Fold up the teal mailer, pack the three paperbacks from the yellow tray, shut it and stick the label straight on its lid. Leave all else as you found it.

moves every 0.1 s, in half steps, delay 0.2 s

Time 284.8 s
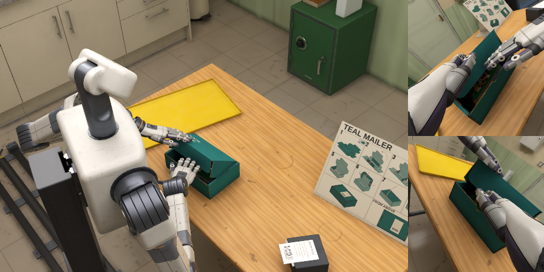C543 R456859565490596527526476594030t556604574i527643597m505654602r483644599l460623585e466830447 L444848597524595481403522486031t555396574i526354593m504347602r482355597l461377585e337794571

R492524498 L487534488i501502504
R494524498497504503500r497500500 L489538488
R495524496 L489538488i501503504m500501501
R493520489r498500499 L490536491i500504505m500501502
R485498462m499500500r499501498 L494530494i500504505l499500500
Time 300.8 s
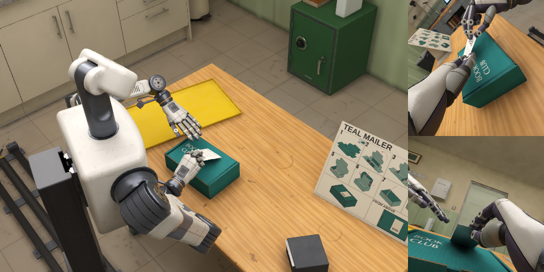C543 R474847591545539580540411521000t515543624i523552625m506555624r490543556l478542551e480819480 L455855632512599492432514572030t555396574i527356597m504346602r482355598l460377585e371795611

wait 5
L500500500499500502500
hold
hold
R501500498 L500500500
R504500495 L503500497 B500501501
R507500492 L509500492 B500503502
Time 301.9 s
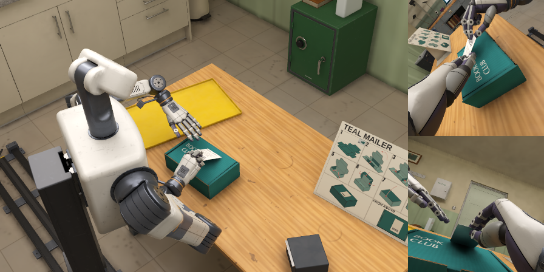C543 R474847591545539580540411521000t515543624i523552625m506555624r490543556l478542551e480819480 L455855632511599492432514572030t555396574i527356597m504346602r482355598l460377585e371795611

R512500489500502500500 L516500488500502500500 B499505504
R517500485 L521502486 B498507506
R521500479500504500500 L525502481498504499500 B498509508
R525500474500504500500t501513495i499491496m500493496 L531500476498504499500 B497510509
R531502470500504500500e524496476 L538500472500506500500 B497512510
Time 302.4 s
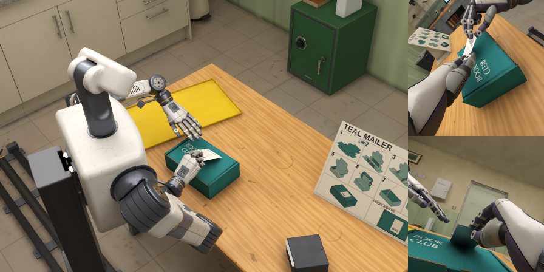C543 R474847591545539580540411521000t515543624i523552625m506555624r490543556l478542551e481819480 L455855632511599492432513572030t555396574i527356597m504346602r482355598l460377585e370796612

R534500465500504500500e529496474 L541500469 B498513511
R537502463500506500500e528496471 L544500468500504500500 B497514512
R537502463500506500500 L544500466501506498500 B497515513
R536498461500506500500 L548498463501506498500 B497515513
R538500460500506500500 L548500463500506500500 B497515513
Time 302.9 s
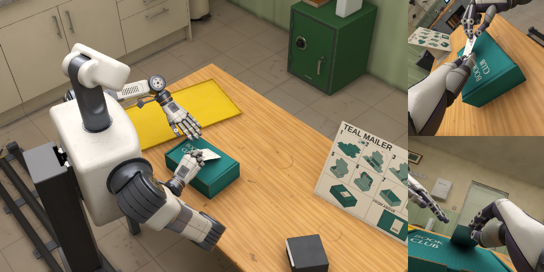C543 R474848591545539580540411521000t515543624i524552625m507555624r490543556l478542551e483819482 L455856632511599492432514572030t555396574i527356597m504346602r482355598l460377585e367799616

R539500458500506500500 L546500462500506500500 B497515513
R540502460500506500500 L546500462500506500500 B497515513
R536500461500506500500 L545500464500506500500 B498515513
R532500464 L542500467 B498514512
R529500467501504498500e521494475 L537500470500504500500 B498513510
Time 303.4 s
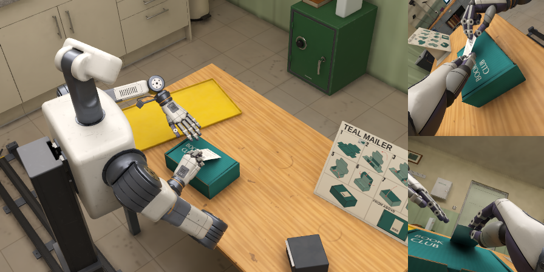C543 R474848591545539580540411521000t515543624i524552625m507555624r490543556l478542551e485818483 L455856632511599492432514572030t555396574i527356597m504346602r482355598l460377585e363803620

R527500469501506498500e519494479 L532498470500504500500 B499511509
R523500474 L529498476501504498500 B499510508
R521500479 L526500479 B499508507
R516500484502502501500 L517500485500502500500 B500506506
R510498488 L512500489 B500504504
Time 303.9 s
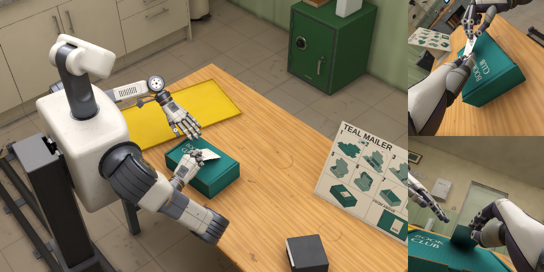C543 R474848591545539580540411521000t515543624i524552625m507555624r490543556l478542551e486817486 L455855632511599492432514572030t555396574i527356597m504346602r482355598l460377585e362806623

R507500492500502500500
L503500497
hold
Rt502514495i498492497
hold
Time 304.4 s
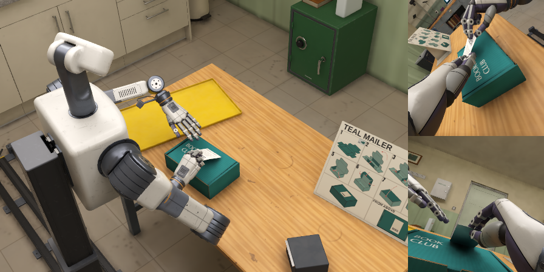C543 R474847590545539580540411521000t515543624i524552625m507555624r490543556l478542551e487817486 L455855632511599492432514572030t555396574i527356597m504346602r482355598l460377585e361807624

hold
R496508499
R495514496
R493520496
R493520496
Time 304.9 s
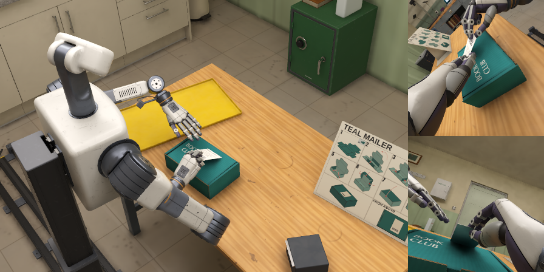C543 R474848591545539580540411521000t515543624i525552625m507555624r490543556l478542551e487817486 L455855632511599492432514572030t555396574i527356597m504346602r482355598l460377585e361807624

R495520496
R497518497 L503500499
R497518497 L510506488
R497518497 L520512477
R498512499 L530518465
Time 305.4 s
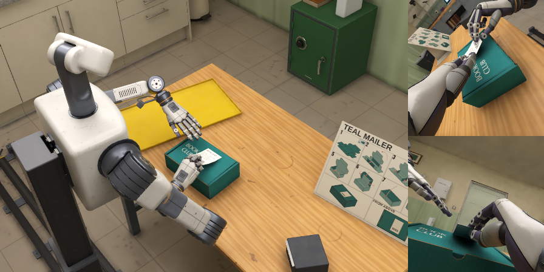C543 R473853589545539580540411521000t515543624i525552625m507555624r490543556l478542551e484819486 L455855632511599492432514572030t555396574i527356597m504346602r482355598l460377585e361807624

L539522458
L542526455
L539530458
L526536471
L512536487501502498500
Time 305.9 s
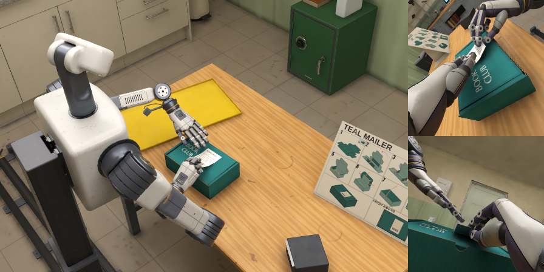C543 R472855589545539580540411521000t515543624i525552625m507555624r490543556l478542551e483819486 L464861622511599492432514572030t555396574i527356597m504346602r482355598l460377585e369812620

L503532497
L499528502
L497528503i500499499m500499499
L497532503i500500499
L497536503m500501501
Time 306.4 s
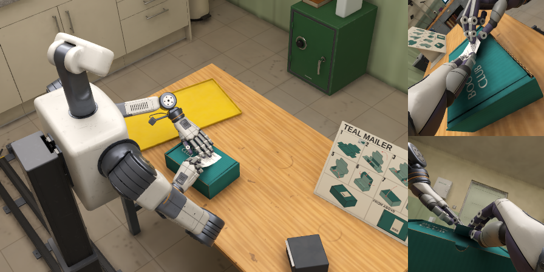C543 R473855589545539580540411521000t515543624i525552625m507555624r490543556l478542551e483819486 L466868620513599491433515572032t555396574i527355595m505344600r482355597l460377585e371815618

Rt503514495i497491496m499494497 L497540501i500503504m499503504
L497542501m499505506
L498542499i499505506
Li499507508r499505506
Li499508510m498507509l500500499
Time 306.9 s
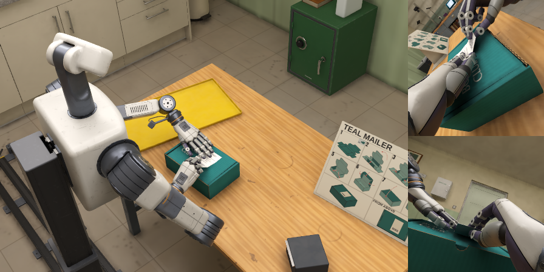C543 R472855589545539580540411521000t515542624i524552625m506554624r490543556l478542551e483819487 L466872620517598488434520572036t555396574i528350589m505340593r483350591l460377585e372816616

Li499509511m498510511r498506508
Li499510511m498510512r498507508l499500500
L496532499511498518500i499510511m498512514r498508509l500500501
L496532501m498512515r499509511
Li499513513m498513515r499511513
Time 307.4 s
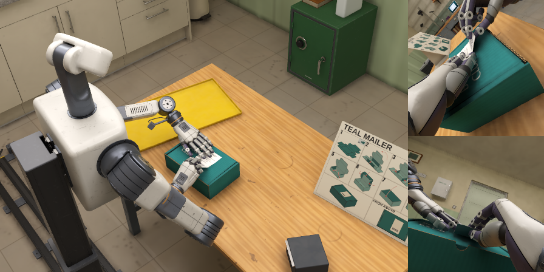C543 R472855589545539580540411521000t515542624i524552625m506554624r490543556l478542551e483819487 L467872620520597487434523572036t555396574i527351589m505341593r483351592l460377584e372816615

R504502501 Li499514515m498513516r499511513
Li499515516m497514516r498511512l500500499
Li499513515m497514516r498511512
Lm497515516r498512512l500500499
Rt501510497i498494498m500497499 Li499513515m497516517r499512513
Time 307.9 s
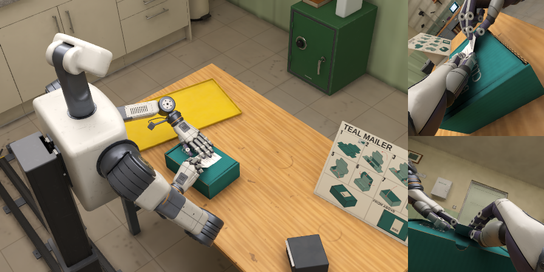C543 R473855589545539580540411521000t515542624i524552625m506554624r490543556l478542551e483819487 L467872620520597486434524572034t555396574i527353590m505342596r483352594l460377585e372816615

Rt500502500i500499500m500499500 Li498516516m497517517r499513513
Rt500498500i500502500m500502500 Lm497517518l500500501
Rt500496500i500504500m500504500 Lm497518518
R503502503t500491499i501509500m500509500r500499501l500499501 Li499516515m498518518r499512512
Rt500491499i500508500m500506501r500499502 Li499516516m498520518
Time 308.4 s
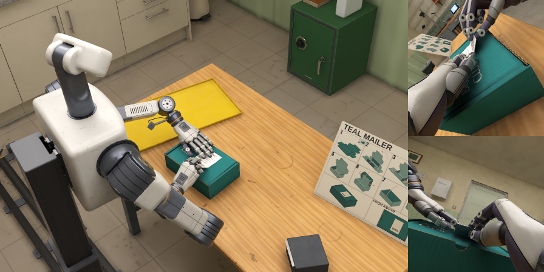C543 R472855589545539580540411521000t515539625i524553625m506555624r490543556l478542551e483819487 L467871619521597486435525572032t555396574i527355594m504344599r482355597l460377585e372816615

Rt500492499i500506500r500498506l500499504 L492540506m498520519
Rt501495499r500499504l501498506 Lm498520519
Rr500497504 Li499514514m498520518
Rr500498504l500500503 Lm498520518
Rl500500502
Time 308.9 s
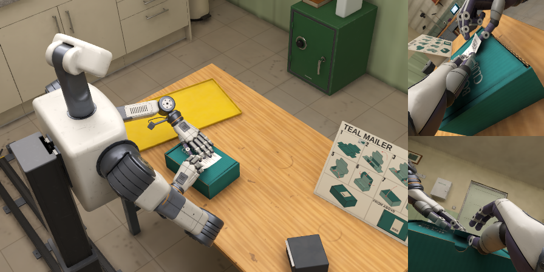C543 R473855589545538581540410520016t515531624i524562625m506562625r490541561l478540555e483819487 L468871619521597486435525572031t555396574i527356596m504345601r482356598l460377586e372816615

Rt500497500m500501500 Lm498521518r500510509
Rr500501501
Rt500497501r500501501l501500501 Li499515514
R496506499r500501501 Lm498521518r500509508
R492504493l500499501
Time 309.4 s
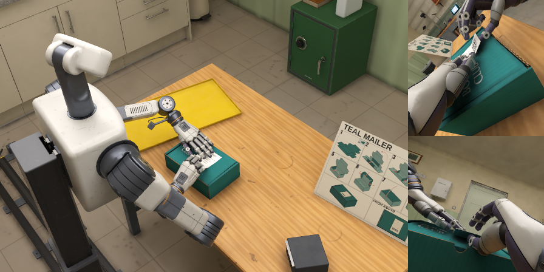C543 R473855589545538580540411520016t515532623i524562625m506563625r490540565l478540559e483819487 L468871619522597485435525572030t555396574i527356596m504346601r482357599l460377586e372816615

R487504489r500500501
R482504484t501498501 Lr500509509
R477506480 Li498515514m498521519
R472506476t501499500 Lm497522519
R465504470 Lr499508508
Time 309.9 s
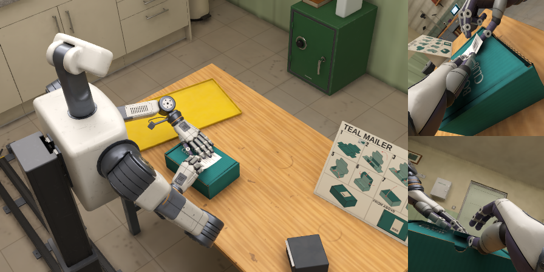C543 R472855588546538580540410520018t514529625i524562625m506563625r490540566l478539560e482820486 L468871619522596485435526572030t555396574i528356596m505346601r483357599l460377586e372816615

R459502464t502499499
R458494440 Li495515514r497507508
R460486416t501499499e508500442 Li494516514m493523519r496507507
R490482413t500501500e524490436
R515484419499500502500t499502500e531482434 Lm496523519r499508508
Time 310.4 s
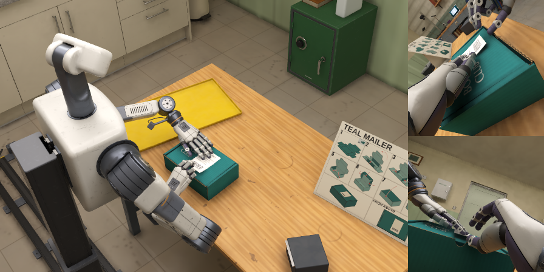C543 R463854578545538580540410521018t516530624i524562625m506563625r490540566l478539560e481821477 L467871619521597485436525572030t555396574i527356596m505346601r482356599l460377586e372816615

R528486433e531478441 Li497515514r499506506
R526490450 Lr499506506
R517496472
R511500491 Lr499506505
Lr499505505
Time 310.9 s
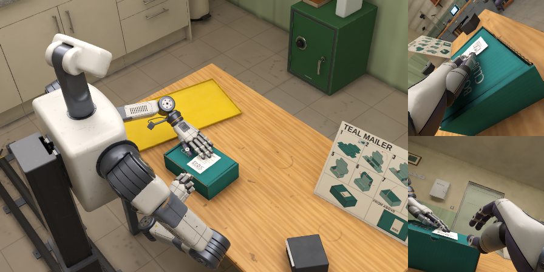C543 R465850560545539580540411521016t515531624i524562625m506563625r490540566l478539560e487817466 L467871619522597485436525572030t555396574i527357597m505346602r482357599l460377586e372816615

Lm496523519
Lr499505505
Lr499505505
Lm496523520r499504504
R506504508
R509506511
Lm496524520r500504504
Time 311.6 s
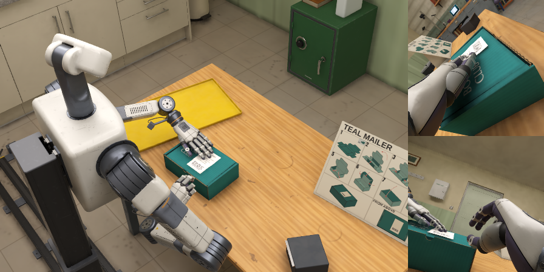C543 R466849558545539580540411521016t515532624i524562625m506563625r490540566l478539560e488816464 L467871619521597485436525572030t555396574i527356597m505346601r482356598l460377586e372816615

hold
R506504506
Lm495525520r500503504
hold
L493536510
L493518510i496516514m495525521r500503503
L493498508
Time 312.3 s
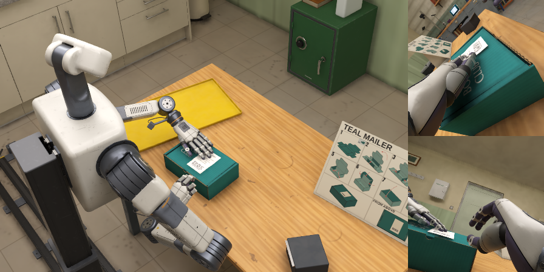C543 R466850559545539580540411521016t515532624i524562625m506563625r490540566l478539560e488817464 L467871619521597485436525572030t555396574i527356596m505346601r482356598l460377586e372816615

L496480507i497515513
L496472507i498513510r500499499
L496472505i500506505m498517512r500497497
L496478499506494508500i501500500m499511507r500497497
L498488487505480506500i503488490m500504503
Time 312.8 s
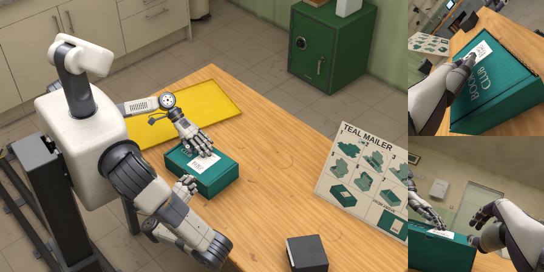C543 R467850560545539580540411521016t515532624i524562625m506563625r490540566l478539560e488817464 L467865619515598489434519572018t555396574i524370609m501358613r482358601l460377586e370814618

L497496476501468504500i503486488m500499499r500499499
L497500470499462502500i502490491m501495497
L497502470500462500500i501495495m502492494
L498502468500462500500m503487489
L498500468500462500500m503486488
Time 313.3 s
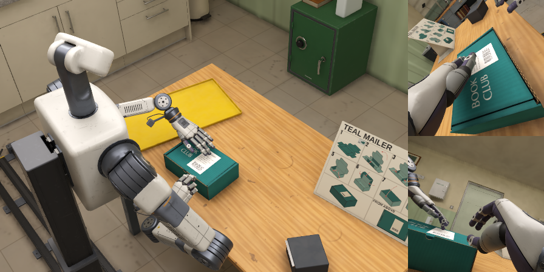C543 R467850560545539580540411521016t515532624i524562625m506563625r490540566l478539560e488816464 L466862615514599493419515556021t555396574i527358599m501364617r482355598l460377586e362816614

L500500468501464498500m502490491
L500500468501464498500t500500501m501494494
L498500468498462499500
L498500468498462499500
L498502468500462500500
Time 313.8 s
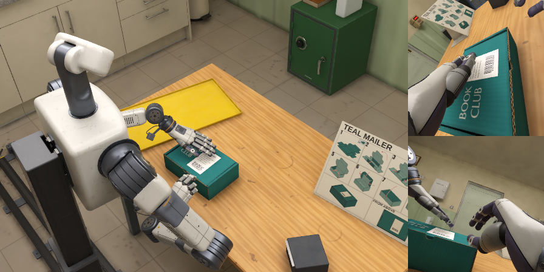C543 R467850560545539580540411521016t515532624i524562625m506563625r490540566l478539560e488816464 L466862607516599498405516527029t556396574i527357597m504347603r482355598l460377586e355821602

L500502468501464498500
L500502468501464498500
L499500470500462500500
L497500470500462500500
L498504472500468500500e506508416
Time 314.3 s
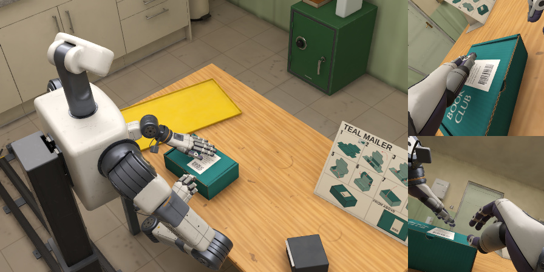C543 R467850560545539580540411521016t515532624i524562625m506563625r490540566l478539560e488816464 L465862600517599502401517499030t555396575i527357597m504347602r482355598l460377586e354826585

L499516483500480500500e499502470
L500530494e490496518
L497540501e487494534
L497542503
L496546501
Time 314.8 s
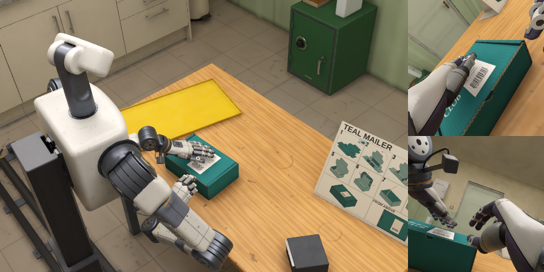C543 R467850560545539580540411521016t515532624i524562625m506563625r490540566l478539560e488817464 L465865595516599505404517476030t555396575i527357597m504347602r482355598l460377586e354828571

L495544496i500499499m500501501r500501501
L496538499i500502501r500502502
L498524499i500504504r501504504
L500500500i501505506r501505506
L502480501i501503504m500506508r501505505
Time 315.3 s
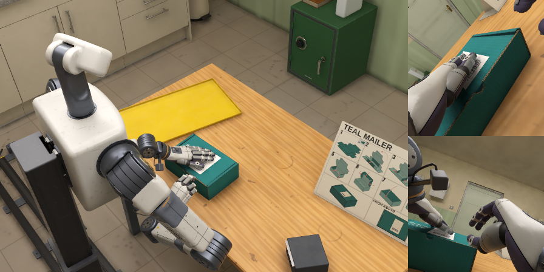C543 R466850559545539580540411521016t515532624i524562625m506563625r490540566l478539560e488816464 L465872595521598507405522476035t555396575i526352592m504341594r481351592l460377586e351827572

L502466501i501503504m500507508r501504505
L503460499i500504504m500508509r501504504
L501462498i500501502m500504505r500501501
L492472491m500499500r500499500
L467488471i500499499m500497497
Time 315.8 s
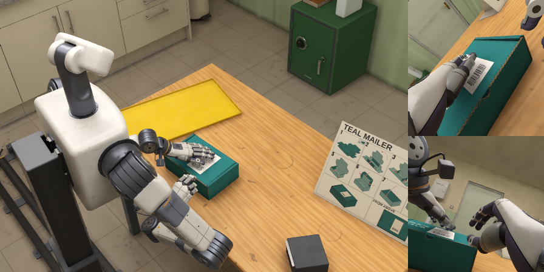C543 R467850560545539580540411521016t515532624i524562625m506563625r490540566l478539560e488817464 L465866595517598505404518476029t555396575i527357597m504348603r483356598l460377586e353827573

L453502456
L465518466
L486530485r500500499
L498540499
L499542502r500500499
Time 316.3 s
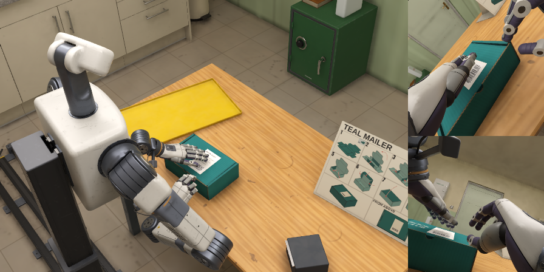C543 R467850560545539580540411521016t515532624i524562625m506563625r490540566l478539560e488816464 L458864588516599505404517476029t555396575i527357597m504347602r482355598l460377586e346825568

L496544501
L494544500r500501501
L496536501r500501502
L497522501r500501502
L499500502m500508510r500503504
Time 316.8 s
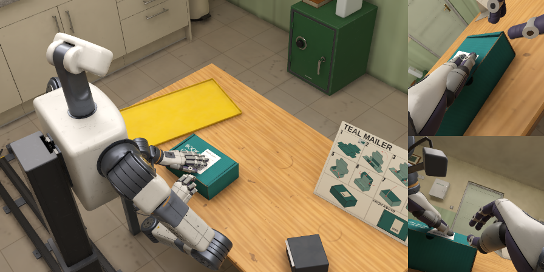C543 R467850560545539580540411521016t515532624i524562625m506563625r490540566l478539560e488816464 L458871588520598506405521477034t555396575i527354593m504341595r482352593l460377586e345824567

L501480503m500509511r500505506
L502466501i499505506r500505507
L500460500i499504504m500508509
L500464500i500501501r500501501
L494472494i500499499m500499499r500500499
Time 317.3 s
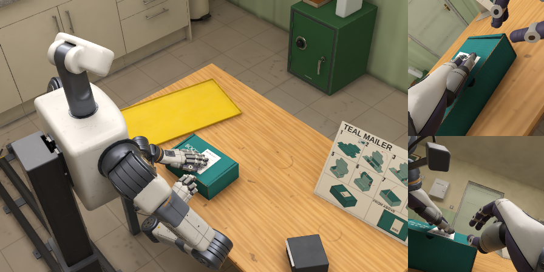C543 R467850560545539580540411521016t515532624i524562625m506563625r490540566l478539560e488817464 L458868588518598505405519477030t555396575i527357597m504347602r482355597l460377586e345825568

L470486469m500496496r500500499
L454502454i500499499r500501500
L463518465r500497496
L485530487m500499499
L498538499
